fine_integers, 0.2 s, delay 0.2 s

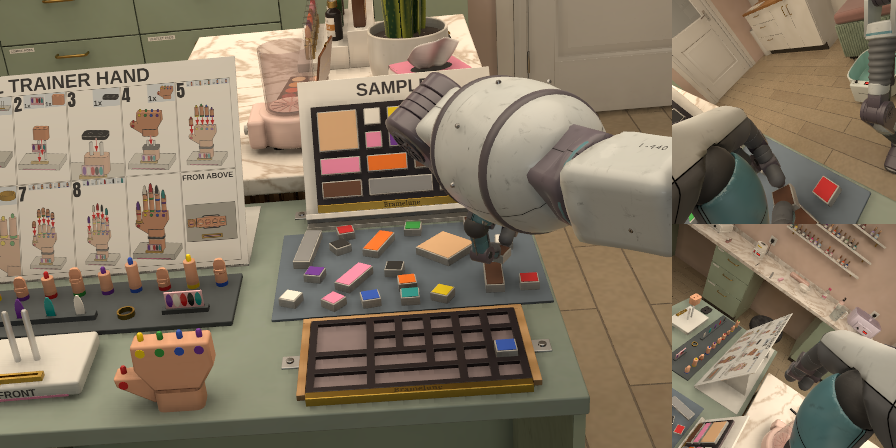R 647 -249 466, 0 0 -100, 100 0 0, 119, tips 21 -14 152, 30 130 154, 6 130 155. L 543 43 7, 0 0 -100, 54 84 0, 8, tips 24 -37 133, 26 -76 135, 9 -55 83. Camera 718 1156 628, 2 -89 -45, -100 2 -10
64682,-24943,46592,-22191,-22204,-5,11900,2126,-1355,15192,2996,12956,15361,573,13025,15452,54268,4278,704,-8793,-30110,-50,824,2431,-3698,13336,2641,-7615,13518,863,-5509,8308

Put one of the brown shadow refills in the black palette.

64669,-24958,46595,-22196,-22205,10,11900,2124,-1353,15192,2996,12954,15362,572,13023,15453,55476,10485,445,-4025,-31113,9,0,2403,-4060,13213,2664,-7304,13393,863,-5512,8298
